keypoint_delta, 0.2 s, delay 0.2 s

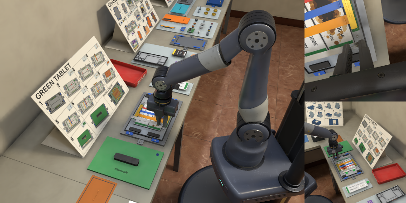R 38 838 781, 0 100 0, 94 0 -35, 15. Camera 1673, 0 68 73, 100 0 0

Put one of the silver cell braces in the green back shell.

R466488430513500494486500504
